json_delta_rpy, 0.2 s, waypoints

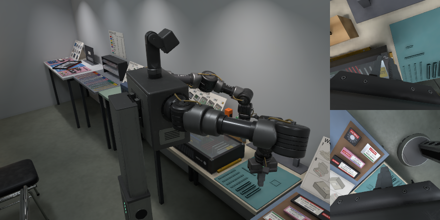R 369 -371 231, 0 0 -100, -94 33 0, 0. L 622 92 142, 0 0 -100, -31 -95 0, 20. Base. Camera -323 -1131 1054, 31 85 -42, 93 -37 -7

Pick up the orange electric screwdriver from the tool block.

{"right": {"position": {"x": -0.2, "y": 0.2, "z": 0.1}}, "left": {"position": {"x": -0.1, "y": 0.3, "z": 0.0}, "rotation": {"roll": 0.0, "pitch": 0.1, "yaw": 0.0}}, "base": {"forward": 0.6, "left": 0.0, "turn_left": 0.6}}
